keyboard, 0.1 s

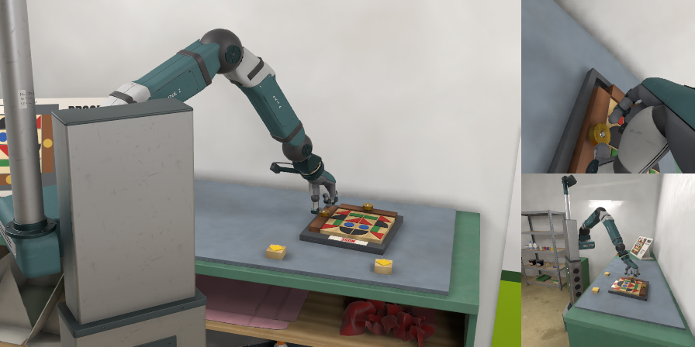R 187 764 1869, 13 99 -10, 62 0 79, 19, tips 16 22 106, 17 68 107, 6 43 71. Base. Camera 821, 1 33 94, 100 -2 0

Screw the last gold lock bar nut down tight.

> f4 s1 z3
